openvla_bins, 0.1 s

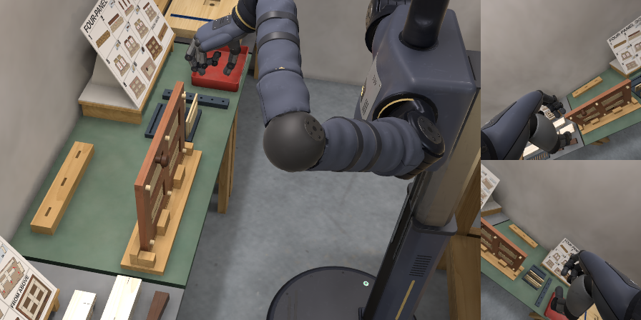R 14 -447 1508, -5 70 71, -99 -10 3, 11, tips 17 28 106, 18 66 108, 7 43 75, -10 40 66, -21 39 60. L -52 -185 1246, -5 70 71, 99 10 -3, 34, tips 15 -22 124, 24 -72 125, 7 -71 125, -10 -40 67, -22 -39 60. Camera 2125, 5 -70 -71

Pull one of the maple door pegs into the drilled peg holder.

128 128 128 128 128 128 30 128 128 128 128 128 128 128 128 128 128 128 128 128 128 128 128 128 128 128 128 128 91 128 128 128 128 128 128 128 128 128 128 128 128 128 128 128
